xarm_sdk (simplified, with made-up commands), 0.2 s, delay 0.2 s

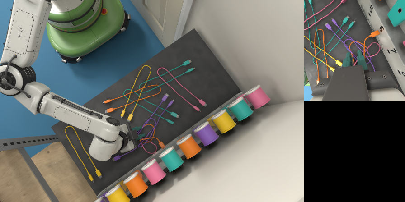R 869 -99 67, 14 51 -85, 97 -25 0, 21. Base. Camera 877 -49 1124, -8 6 -100, 58 81 0
arm.set_servo_cartesian([868.6, -99.4, 67.2, 179.7, -32.1, 75.5])
arm.set_gripper_position(187)
base.move(0.0, 0.0, 0.0)

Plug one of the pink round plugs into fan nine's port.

arm.set_servo_cartesian([851.8, -110.3, 64.8, 179.8, -31.9, 93.6])
base.move(-0.2, 0.0, 0.0)
